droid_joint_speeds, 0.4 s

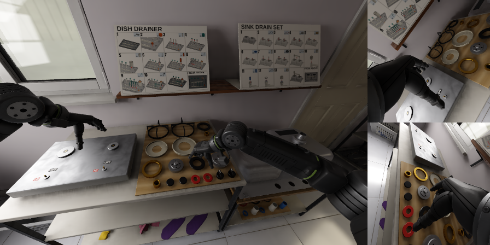R joints 78 29 -78 103 82 -61 -2, 477 34 954, 0 0 -100, 26 96 0, 61, tips 13 -11 103, 13 89 104, 5 36 63, -9 34 56, -18 33 51. L joints -67 79 95 125 87 -81 24, 387 419 1085, 0 0 -100, -100 0 0, 81, tips 13 10 103, 18 -89 104, 3 -90 105, -11 -90 102, -24 -88 86. Torso joints 687. Base. Camera 139 25 1376, 80 19 -56, 23 -97 0

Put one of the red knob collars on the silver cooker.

[0.00, 0.02, 0.00, 0.02, 0.00, 0.00, 0.00, 0.25, 0.000, 0.000, 0.000, 0.000, 0.000, 0.000, 0.000, 0.000, 0.000, 0.000, 0.000, 0.000, 0.000, 0.000, 0.000, 0.01, 0.00, 0.01, 0.02, 0.00, -0.01, 0.02, 0.00, 0.000, 0.000, 0.000, 0.000, 0.000, 0.000, 0.000, 0.000, 0.000, 0.000, 0.000, 0.000, 0.000, 0.000, 0.000, 0.000, 0.042, 0.148, -0.240]
